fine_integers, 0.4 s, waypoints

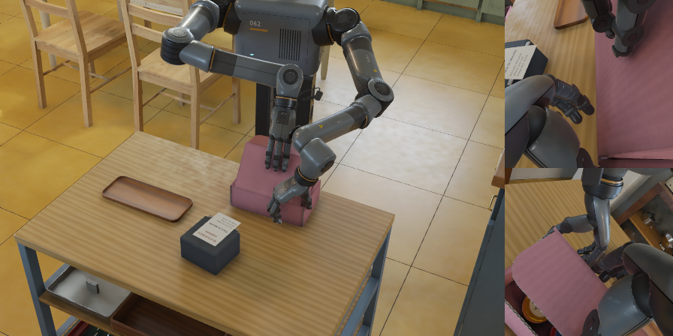R 517 115 160, -7 -6 -100, 100 4 -7, 96, tips 16 -18 119, 29 106 123, 6 107 124, -18 107 121. L 641 171 70, -20 21 -96, -26 93 26, 70, tips 17 -3 124, 27 -90 125, 6 -90 125, -16 -90 121. Base. Camera 2045 382 1278, -78 -18 -60, -24 97 2
51667,11518,16042,-21632,-22657,1400,9600,1630,-1756,11930,2908,10623,12339,560,10717,12402,-1799,10699,12107,64057,17142,6956,4192,-29195,-3536,7030,1689,-295,12361,2748,-8970,12494,560,-8979,12461,-1644,-8990,12115,0,0,0

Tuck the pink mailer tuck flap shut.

51704,11343,16335,-20880,-22155,2994,9600,1681,-1426,12047,2821,10139,12494,560,10734,12400,-1748,10642,12106,64110,17092,6925,4189,-29195,-3543,7043,1675,-249,12312,2731,-8994,12492,560,-9001,12463,-1687,-9059,12107,1,0,5
